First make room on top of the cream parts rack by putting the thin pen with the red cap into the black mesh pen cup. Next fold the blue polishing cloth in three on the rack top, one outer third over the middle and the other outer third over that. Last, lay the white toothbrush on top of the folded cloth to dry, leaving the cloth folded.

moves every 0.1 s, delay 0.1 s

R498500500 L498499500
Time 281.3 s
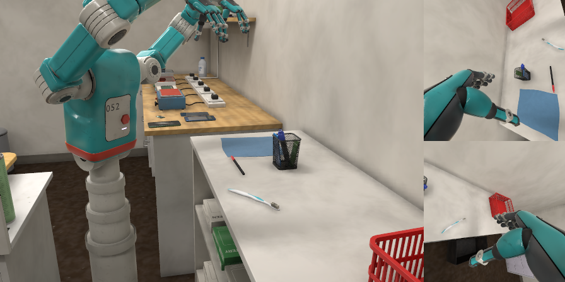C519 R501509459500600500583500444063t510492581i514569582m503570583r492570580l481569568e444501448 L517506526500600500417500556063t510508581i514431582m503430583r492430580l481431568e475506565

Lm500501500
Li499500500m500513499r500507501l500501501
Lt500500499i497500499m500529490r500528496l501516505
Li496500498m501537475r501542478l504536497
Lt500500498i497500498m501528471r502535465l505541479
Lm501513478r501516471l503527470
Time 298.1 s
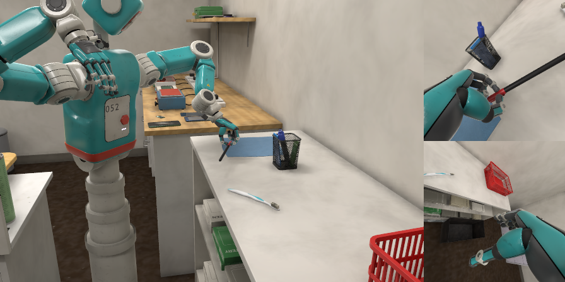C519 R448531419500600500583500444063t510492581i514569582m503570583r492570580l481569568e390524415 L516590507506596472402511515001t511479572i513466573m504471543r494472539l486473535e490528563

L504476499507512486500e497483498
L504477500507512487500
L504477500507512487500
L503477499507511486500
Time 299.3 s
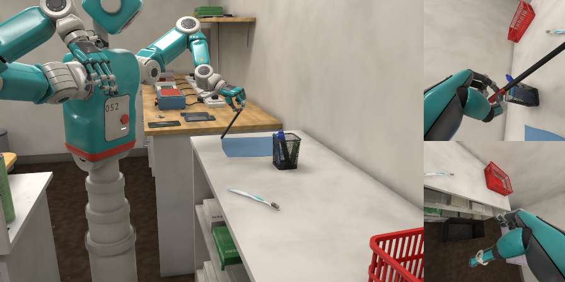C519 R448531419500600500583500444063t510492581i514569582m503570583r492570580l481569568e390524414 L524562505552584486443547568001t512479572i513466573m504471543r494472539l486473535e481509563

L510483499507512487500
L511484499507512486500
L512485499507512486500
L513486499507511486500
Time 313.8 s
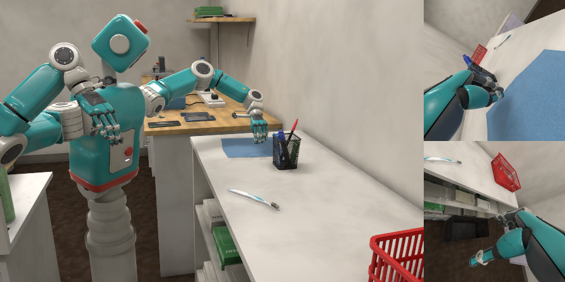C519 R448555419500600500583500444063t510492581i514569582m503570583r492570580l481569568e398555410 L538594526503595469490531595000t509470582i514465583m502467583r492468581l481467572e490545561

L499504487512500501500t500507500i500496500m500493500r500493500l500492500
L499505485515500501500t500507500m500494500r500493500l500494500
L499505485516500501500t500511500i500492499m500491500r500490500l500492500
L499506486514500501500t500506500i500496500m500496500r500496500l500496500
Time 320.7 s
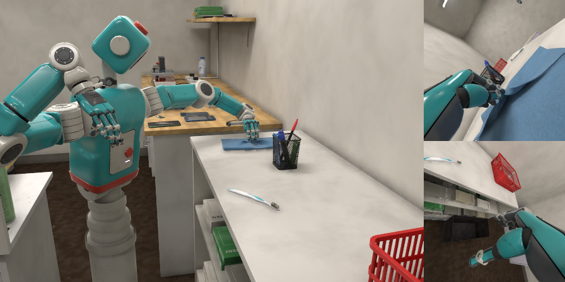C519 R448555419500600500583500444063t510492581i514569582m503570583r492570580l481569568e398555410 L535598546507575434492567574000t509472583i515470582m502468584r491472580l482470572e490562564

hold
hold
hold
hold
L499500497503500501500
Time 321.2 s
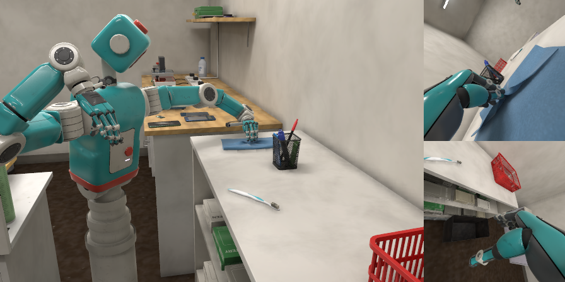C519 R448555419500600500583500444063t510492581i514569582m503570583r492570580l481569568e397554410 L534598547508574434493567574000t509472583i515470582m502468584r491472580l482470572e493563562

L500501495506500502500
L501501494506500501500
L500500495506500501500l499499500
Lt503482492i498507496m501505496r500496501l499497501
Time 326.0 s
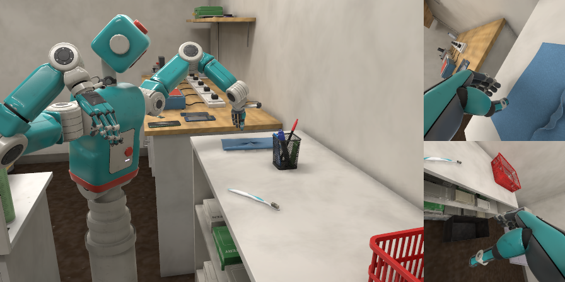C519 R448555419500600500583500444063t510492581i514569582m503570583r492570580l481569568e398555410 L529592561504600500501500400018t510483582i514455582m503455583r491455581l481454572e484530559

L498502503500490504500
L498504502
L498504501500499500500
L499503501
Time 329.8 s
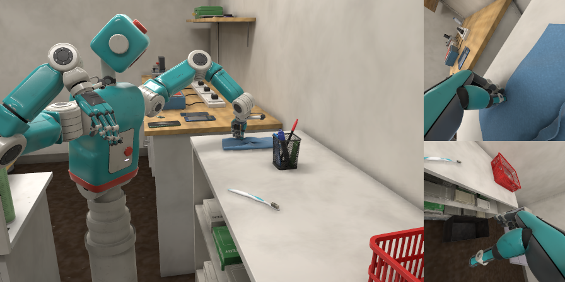C519 R448555419500600500583500444063t510492581i514569582m503570583r492570580l481569568e398555410 L529601561501600500511500401000t509477583i514469582m502470584r492472581l482469572e489536557

Lt503473487i499512494m501508496
hold
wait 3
L499499501
L499495499502500501500
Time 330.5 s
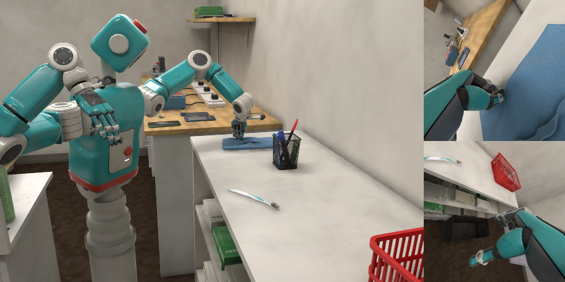C519 R448555419500600500583500444063t510492581i514569582m503570583r492570580l481569568e398555410 L529601561501600500511500401000t509476583i513469582m503470584r492472581l483470572e489536557

L499491496505500500500
L499488492508500499500
L499487488511501498500
L500487486512501497500
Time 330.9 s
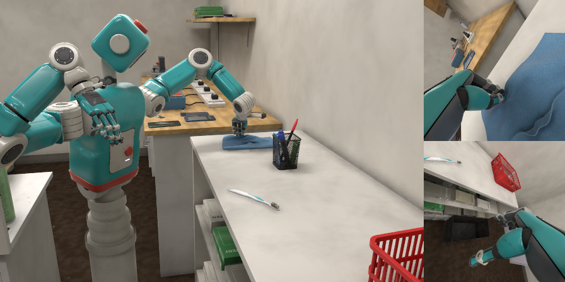C519 R448555419500600500583500444063t510492581i514569582m503570583r492570580l481569568e398555410 L529598559501600509511509401000t509476583i513469582m503470584r492472581l483470572e490534555

L500489488511501497500
L499492491508500498500
L499495495504500499500
hold
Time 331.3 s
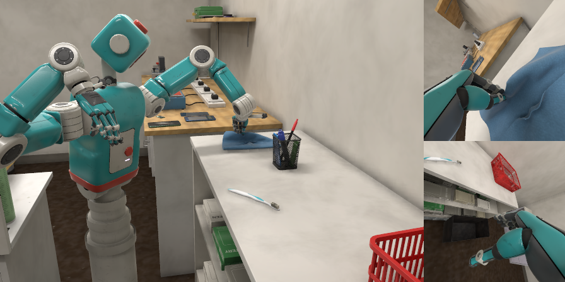C519 R448555419500600500583500444063t510492581i514569582m503570583r492570580l481569568e398555410 L529594554504597523510522403000t509476583i513469582m503470584r492472581l483470572e493531547

hold
hold
L499499493504501497500
L500497485508502495500e508504488
L500497479510502494500e510507485
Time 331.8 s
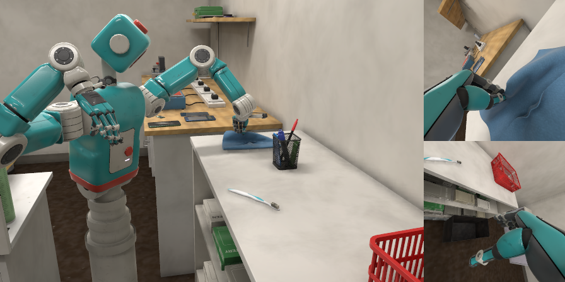C519 R448555419500600500583500444063t510492581i514569582m503570583r492570580l481569568e398555410 L529593553506597525510524404000t509476583i513469582m503470584r492472581l483470572e493531546

L500499476510502494500e512510482
L501502476508502495500e512511480
L501505477506501496500e512513481
L501508479504501497500e511515484
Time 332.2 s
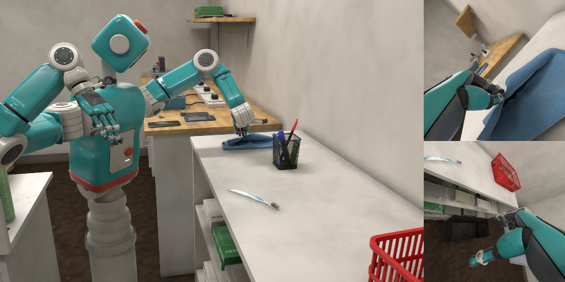C519 R448555419500600500583500444063t510492581i514569582m503570583r492570580l481569568e398555410 L530593544515591538510537407000t509476583i514469582m503470584r492472581l483470572e497534539

L501509481502501498500e510515486
L500509483501501499500e508513485
L500509486
L500506492
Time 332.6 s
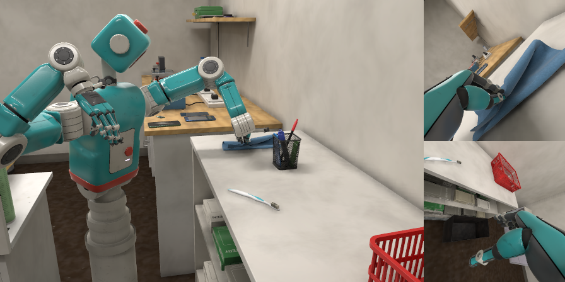C519 R448555419500600500583500444063t510492581i514569582m503570583r492570580l481569568e398555410 L531597535518589542510540409000t509475583i514468582m503470584r492472581l483470572e501540534

hold
hold
L499499501
hold
hold
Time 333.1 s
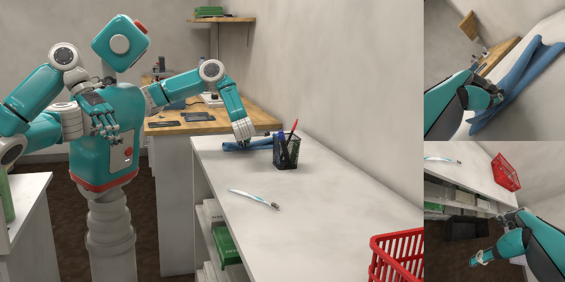C519 R448555419500600500583500444063t510492581i514569582m503570583r492570580l481569568e398555410 L531598533518589541510540409000t509475583i514468582m503470584r492472581l483470572e502541531

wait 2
L500499501
hold
L499499501
hold
L499500502501501501500
L499501503502504505500
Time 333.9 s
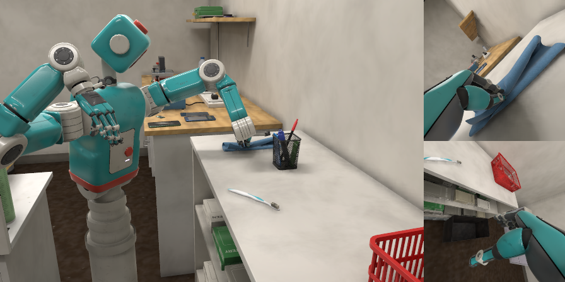C519 R448555419500600500583500444063t510492581i514569582m503570583r492570580l481569568e398555410 L532598533518589541510540409000t509475583i514468582m503470584r492472581l483470572e502541531

L499501503502506508500
L499501503502507508500
L499500503501505506500t503477489i499510495m500506496r500499500l499499500
Lt502488495i500502498m500499498r499493501l499495501
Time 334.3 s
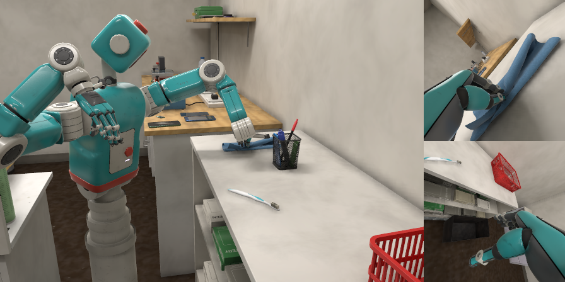C519 R448555419500600500583500444063t510492581i514569582m503570583r492570580l481569568e398555410 L532599534513589543499543410000t509475583i514469582m503470584r492472581l483470572e502541532

L499500501500501501500t501500498i500493500m499489500r500491500l499489501
Lt500505499i500490500m499489499r500489500l500488500
Lt500507500i500491500m499490499r500492500
Lm500495499r500494500
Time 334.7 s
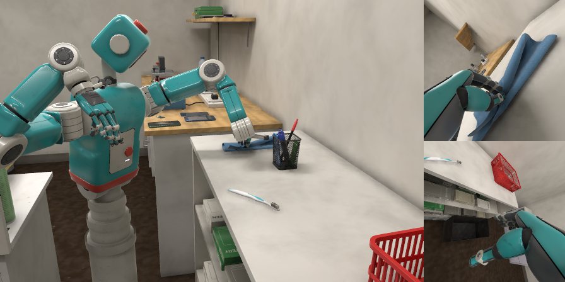C519 R448555419500600500583500444063t510492581i514569582m503570583r492570580l481569568e398555410 L532599534511590543495544410003t510475581i514463582m503462583r491464581l482461573e502541532

Lt500502500i500498500m500499500l500498500
Li500501500
hold
hold
L499497499499501499500
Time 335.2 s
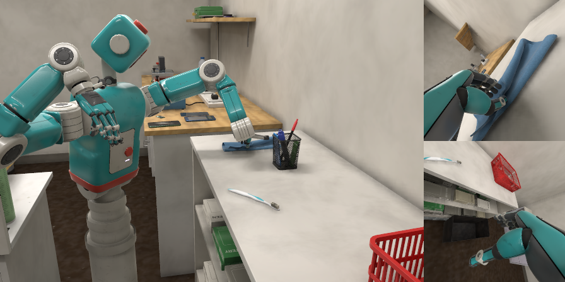C519 R448555419500600500583500444063t510492581i514569582m503570583r492570580l481569568e398555410 L532599534511590543495544410012t510480582i514458583m503458583r491458581l482457572e502541532

L499496498498502498500
L499496497497503498500
L499495497496503499500
L499492498494503500500
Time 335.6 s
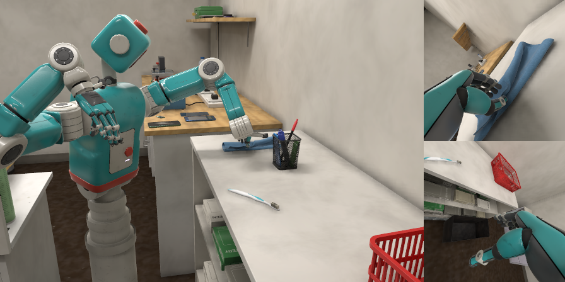C519 R448555419500600500583500444063t510492581i514569582m503570583r492570580l481569568e398555410 L532598533515591540493541409011t510480582i514458582m503458583r491458581l482457572e501540533

L501489501491502501500t500502500i500498500m500498500r500499500l500498500
L506485508487501502500
L512484515484500504500t500503500i500497500m500497500r500497500l500497500
L519487525483499505500
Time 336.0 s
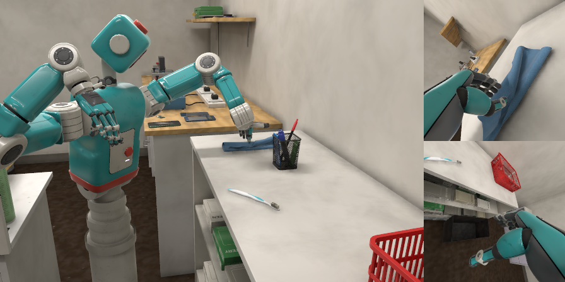C519 R448555419500600500583500444063t510492581i514569582m503570583r492570580l481569568e398555410 L534593534513596525490526404015t510481582i514457582m503457583r491457581l482455572e499536539

L525491534485499506500
L526496538489498506500
L524501538492498505500
L520502533495498504500
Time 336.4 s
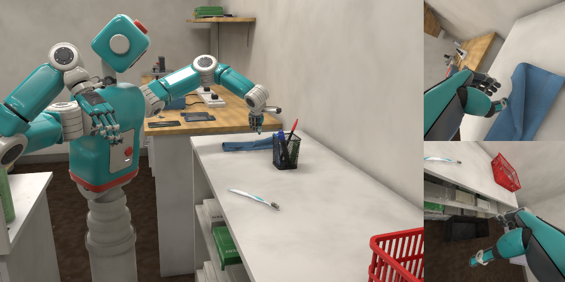C519 R448555419500600500583500444063t510492581i514569582m503570583r492570580l481569568e398555410 L544590547504600505492505400018t510483582i514455583m503455583r491455581l482454572e495539550

L515502526496498503500
L507503514
L501504504
L498503500
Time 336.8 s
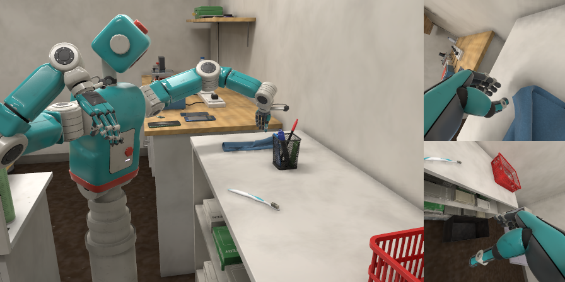C519 R448555419500600500583500444063t510492581i514569582m503570583r492570580l481569568e398555410 L550592556500600500494500400018t510483582i514455583m503455583r491455581l482454572e497543550

L498502500500500500500
hold
hold
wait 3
L497499499
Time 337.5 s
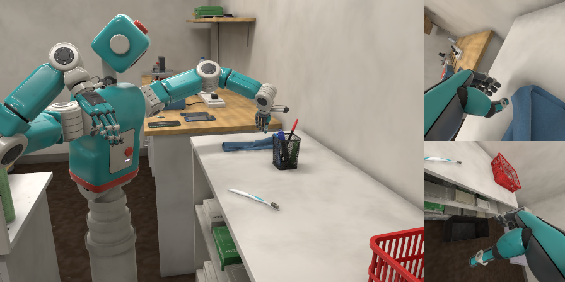C519 R448555419500600500583500444063t510492581i514569582m503570583r492570580l481569568e398555410 L550593556500600500494500400018t510483582i514455583m503455583r491455581l482454572e497544550

hold
hold
hold
L497500500500495500500
L497502500500490500500
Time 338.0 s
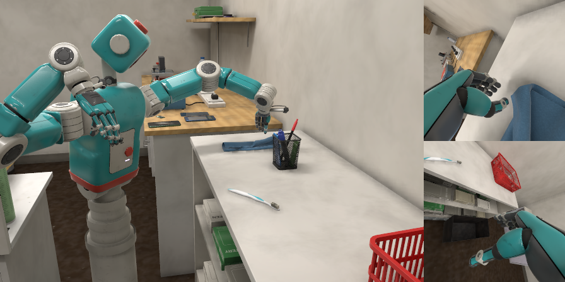C519 R448555419500600500583500444063t510492581i514569582m503570583r492570580l481569568e398555410 L549593556500600500494500400018t510483582i514455583m503455583r491455581l482454572e498544550

L497504499500486500500
L496505499500484500500
L496506500500486500500
L497508500500491500500
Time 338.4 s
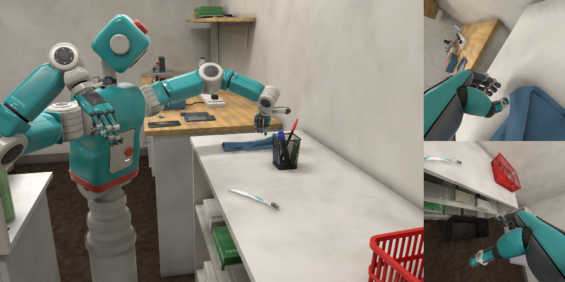C519 R448555419500600500583500444063t510492581i514569582m503570583r492570580l481569568e398555410 L549595555500600500512500401018t510483582i514455583m503455583r491455581l482454572e500546546

L498510500500495500500
L498511500
L498511500
L498509500
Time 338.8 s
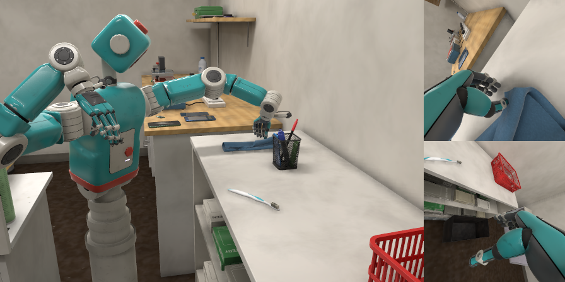C519 R448555419500600500583500444063t510492581i514569582m503570583r492570580l481569568e398555410 L548599555500600500521500402018t510483582i514455583m503455583r491455581l482454572e501549544

L497505500
hold
L498502501t500497501i500504500m500505500r500506500l500505500
Lt499497501
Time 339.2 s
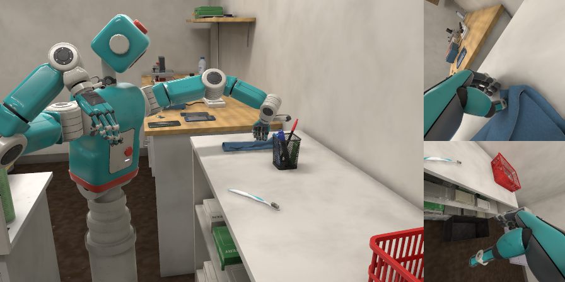C519 R448555419500600500583500444063t510492581i514569582m503570583r492570580l481569568e398555410 L548601555500600500521500402017t511483581i514455583m503455583r491455581l482454572e502550544

Li500504500m500505500r500506499l500506500
Lt499496500i500504500m500505500r500507499l500506500
Lt499495500i500504500m500505500l500506500
Lt499494500i500505500m500505500r500505500l500506500
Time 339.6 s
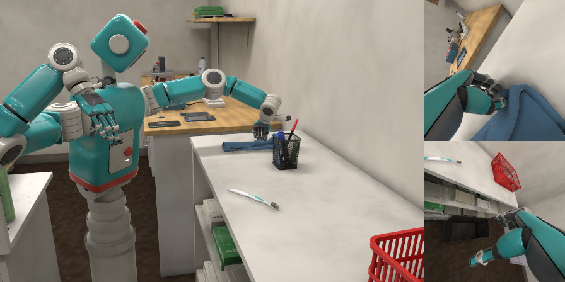C519 R448555419500600500583500444063t510492581i514569582m503570583r492570580l481569568e398555410 L548601555500600500521500402011t511481582i514460583m503461583r491462580l481460572e502550544

Lt499494500i500505500m500505500r500505500l500506500
Lt499493500i500505500m500505500r500505500l501506500
Lt500496500i500505500m500505500r500505500
Lt500498499i500505499m500505500
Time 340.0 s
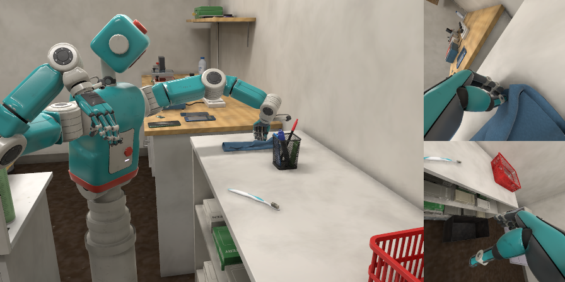C519 R448555419500600500583500444063t510492581i514569582m503570583r492570580l481569568e398555410 L548601555500600500521500402001t510477583i514466583m503468583r491469580l481468573e502550544

Lt500494498i500502499m500501499
Lt501484495i499505498m500503498
Lt502476491i499508496m501504497
Lt503474489i498510495m501505497
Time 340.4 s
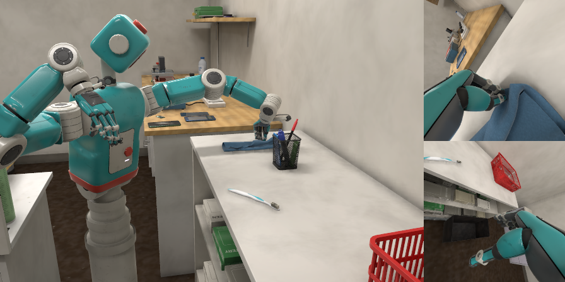C519 R448555419500600500583500444063t510492581i514569582m503570583r492570580l481569568e398555410 L548601555500600500521500402000t510475583i514470582m502470582r491471580l482470572e502550544

hold
Lt504478489
hold
Lm501505498
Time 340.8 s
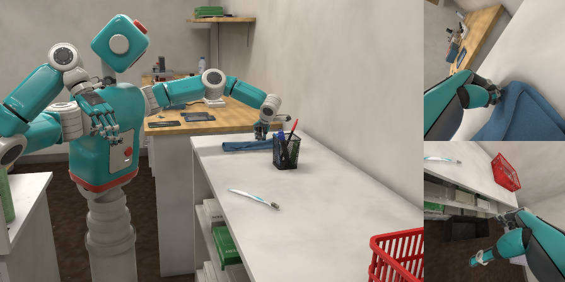C519 R448555419500600500583500444063t510492581i514569582m503570583r492570580l481569568e398555410 L548601555500600500521500402000t509467581i515470582m503471582r491471580l482470572e502550544

hold
L499499501
L499494500i498510495
L500490499500501499500t503484492
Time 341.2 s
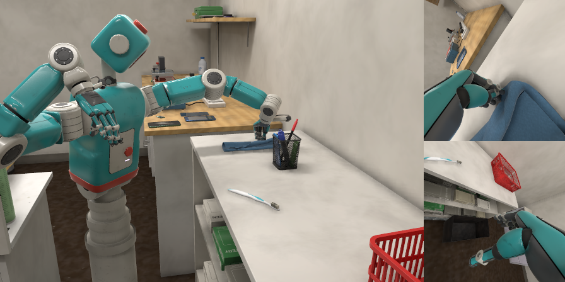C519 R448555419500600500583500444063t510492581i514569582m503570583r492570580l481569568e398555410 L548601555500600500521500402000t509464580i515470582m502472582r491471580l482470572e502550544

L500487498500502498500
L499489498
L499493499t504485492i498511494m501503499
hold
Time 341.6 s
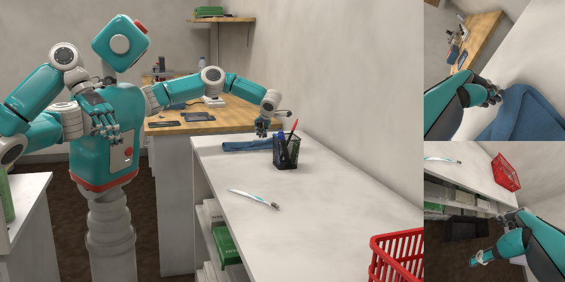C519 R448555419500600500583500444063t510492581i514569582m503570583r492570580l481569568e398555410 L549597554502600500520500402000t508462580i514470582m503474580r491471580l482470572e501547544

Lt502508502i500498500m500495502r500499500l500499500
Li500497501m500494502r501496500l500497500
hold
Lt501503501i500501500m499495502
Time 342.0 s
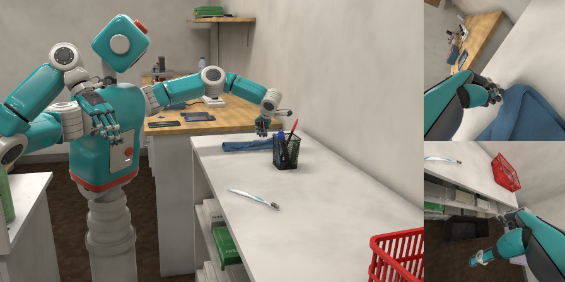C519 R448555419500600500583500444063t510492581i514569582m503570583r492570580l481569568e398555410 L549597554502600500520500402000t509463579i514469582m503474580r492469580l482469572e501547544

L498499500500501500500t500502501i500502500r500499500l499498500
L497495500500507500500t500505502i500499501m499492503r499497500l499496500
L497491501500515501500t500509503i500497501m499491503
L497492501500522501500t500519503i501488501m499486503r500489500l500488500
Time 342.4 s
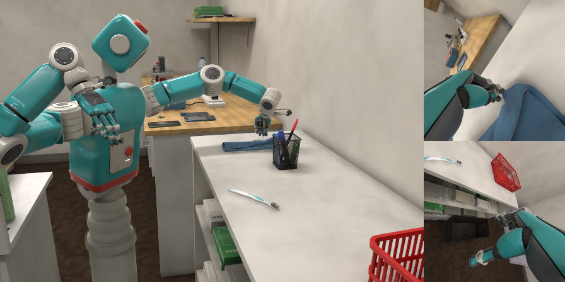C519 R448555419500600500583500444063t510492581i514569582m503570583r492570580l481569568e398555410 L549596554501600500513500401000t509463579i515468583m503473579r492466580l482465572e500546545

L497495501500528501500t499520503i501487501m499485503l500491500
L497498500500531500500r500492500
L497499500500531500500t498515502i500493500m499487504r500496500l501497500
L497498500500531500500m500494501
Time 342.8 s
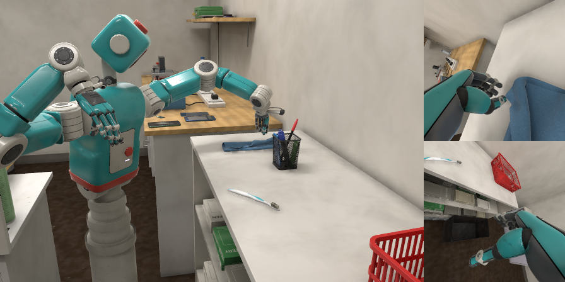C519 R448555419500600500583500444063t510492581i514569582m503570583r492570580l481569568e398555410 L548594554500600500472500404012t509480582i516456584m502460582r492456580l481456572e495544554

L497498500500531500500
L497499501500531500500t501500500i499500500
L497499501500531500500e484516521
L497499500500531499500e485508516
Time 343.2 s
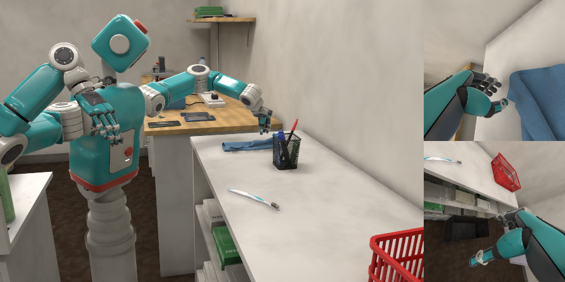C519 R448555419500600500583500444063t510492581i514569582m503570583r492570580l481569568e398555410 L548594554500600500432500426018t509483582i515455583m502455582r492455580l482455572e489548564

L497498499500531499500t501500500
L496498500500531500500
L496499501500531500500
L496500501500531500500
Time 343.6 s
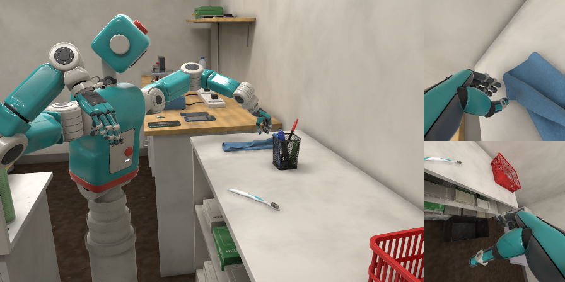C519 R448555419500600500583500444063t510492581i514569582m503570583r492570580l481569568e398555410 L547594554500600500407500464018t510483582i515455583m502455582r492455580l482455572e483547569

L497500501500531500500
L498499501500531500500
L497499500500531500500
L497499500500526499500
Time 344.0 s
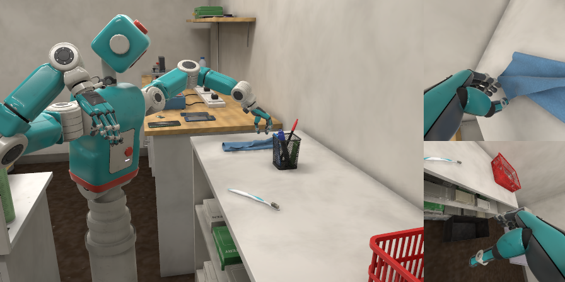C519 R448555419500600500583500444063t510492581i514569582m503570583r492570580l481569568e398555410 L547594554500600499400500509018t510483582i515455583m502455582r492455580l482455572e479545571

L498499500500520499500
L498501500501511500500
hold
L498501500
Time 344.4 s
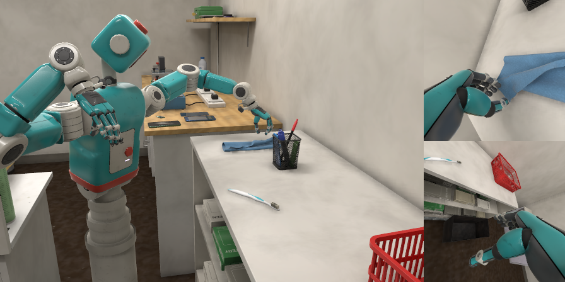C519 R448555419500600500583500444063t510492581i514569582m503570583r492570580l481569568e398555410 L547594554500600500405500532018t510483582i515455583m502455582r492455580l482455572e479548572

hold
hold
hold
L499506501500501500500
L499512501
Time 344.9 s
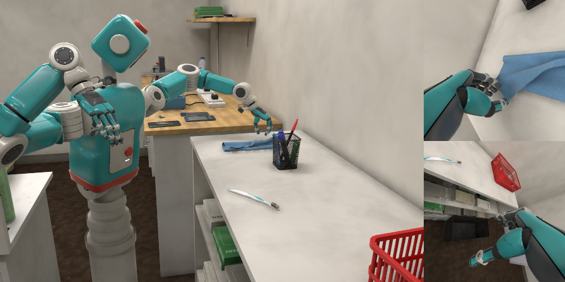C519 R448555419500600500583500444063t510492581i514569582m503570583r492570580l481569568e398555410 L547594554500600500405500532018t510483582i515455583m502455582r492455580l482455572e479548572

L499513501
L498510501
L498509500
L498508500
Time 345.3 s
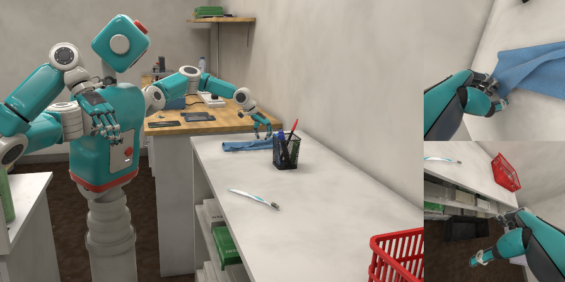C519 R448555419500600500583500444063t510492581i514569582m503570583r492570580l481569568e398555410 L547600555500600500406500533018t510483582i515455583m502455582r492455580l482455572e480550572

L499505500
hold
Li499500499
Li499500500
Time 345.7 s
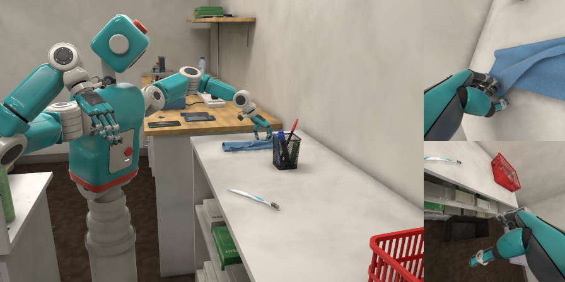C519 R448555419500600500583500444063t510492581i514569582m503570583r492570580l481569568e398555410 L547601554501600500406501533017t510483582i514456583m502456582r492455580l482455572e480551572

Lt500496500i500505500m500504500r500505500l500505500
Li500503501
Li500504500r500505500l500506500
Lt500497501i500506500m500504501r500505500l500506500
Lt500497501m500504501r500505500l500506500
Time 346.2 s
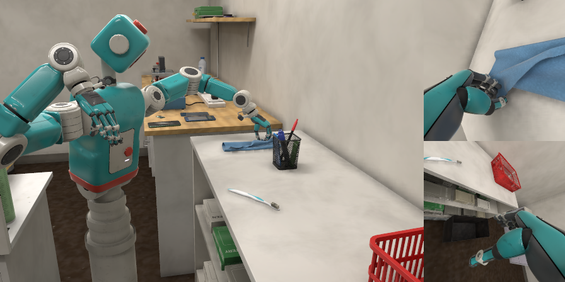C519 R448555419500600500583500444063t510492581i514569582m503570583r492570580l481569568e398555410 L547601554501600500406501533011t510479582i514458583m502459582r492460580l482459573e480551572

Lt500496500i500506500m500505500r500505500l500506499
Lt500493500i500507500m500506500r500505500l500506499
Lt500493500i500507499m500505500r500505500l501505500
Lt500493500m500506500r500505500
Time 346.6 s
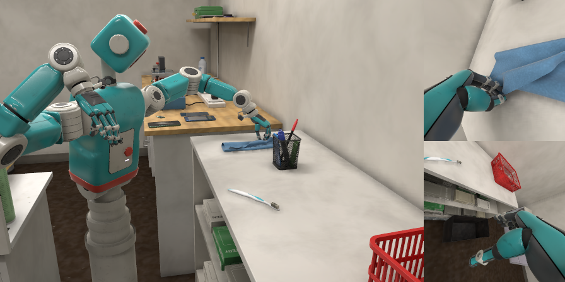C519 R448555419500600500583500444063t510492581i514569582m503570583r492570580l481569568e398555410 L547601554501600500406501533003t510476583i514463584m502464583r491466580l482467572e480551572

Lt499491498i500502499m501506499r500505500l501502500
Lt499491498i499504499m501501500
Lt500485495i499507497m501502498
Lt501480492i499510496m500503498
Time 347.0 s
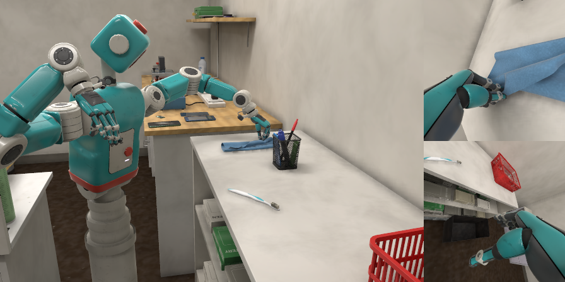C519 R448555419500600500583500444063t510492581i514569582m503570583r492570580l481569568e398555410 L547601554500600500406500533000t511474584i514465583m503469583r491471581l483470572e480551572

Lt501479492
hold
Lm501504498
Lt501479492
hold
